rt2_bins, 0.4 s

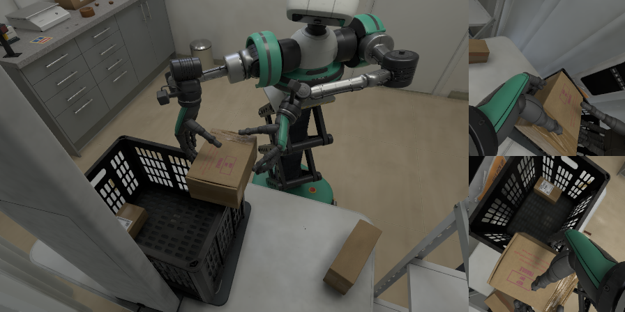R 397 -500 408, 52 40 -75, -38 -68 -62, 96, tips 15 -12 123, 21 101 126, 3 100 126, -13 106 122, -28 104 102. L 426 -374 399, -3 -96 -26, -93 -8 37, 96, tips 15 12 123, 21 -103 125, 4 -99 127, -13 -107 122, -28 -104 102. Camera 918 -520 934, -66 14 -73, 26 96 -6

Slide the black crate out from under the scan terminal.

0 126 126 128 128 126 135 36 128 137 130 128 118 129 128 120 128 128 120 128 128 121 131 129 131 129 128 128 128 0 128 128 128 128 128 128 128 127 128 128 128 128 128 128 128
